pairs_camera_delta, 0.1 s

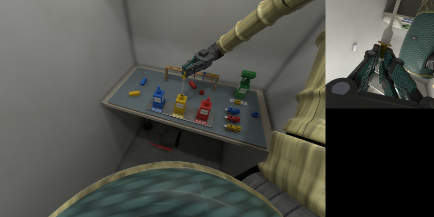R 113 -179 590, -76 55 -35, 65 58 -49, 10. Camera 643, 0 -65 -76

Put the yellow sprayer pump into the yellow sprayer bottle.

position x=+0 y=+4 z=+6 rotation rx=-0.5 ry=+0.0 rz=+0.0 grip=-10
